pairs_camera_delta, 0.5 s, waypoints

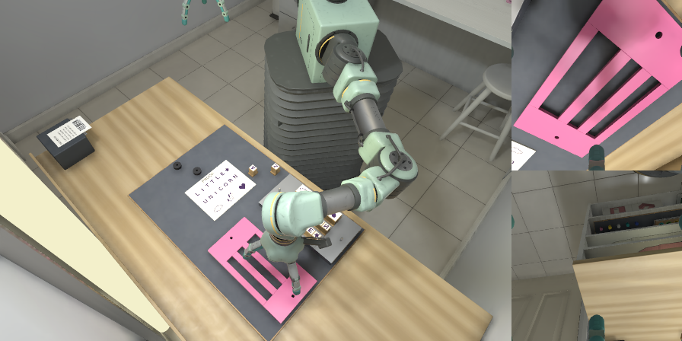R -174 -543 1166, 1 57 82, 13 81 -57, 142, tips 0 -82 147, 71 41 147, -71 41 147. L 59 212 818, 1 56 83, 42 75 -51, 142, tips 0 82 147, 71 -41 146, -71 -41 146. Base. Camera 882, -1 -57 -82

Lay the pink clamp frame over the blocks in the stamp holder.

R: rotation rx=-0.1 ry=+0.0 rz=+0.0 | L: position x=-10 y=+29 z=-7 rotation rx=-0.7 ry=-12.1 rz=-17.7 thumb thumb_x=+0 thumb_y=-1 thumb_z=+0 index index_x=+0 index_y=+0 index_z=+0 middle middle_x=+0 middle_y=+0 middle_z=+0
